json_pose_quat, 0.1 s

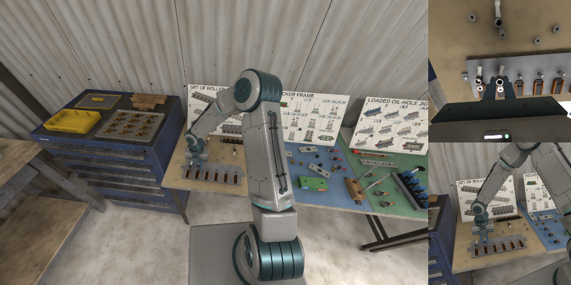R 486 192 46, 0 0 -100, -19 -98 0, 16. Base. Head -4 48. Camera 2 145 755, 67 -5 -74, -7 -100 0
{"arm": {"position": [0.486, 0.192, 0.046], "rotation": [0.001, -0.995, 0.097, 0.001], "gripper": 0.016}, "base": [0.000, 0.000, 0.000], "head": [-0.072, 0.838]}

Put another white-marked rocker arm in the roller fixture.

{"arm": {"position": [0.486, 0.192, 0.040], "gripper": 0.006}}
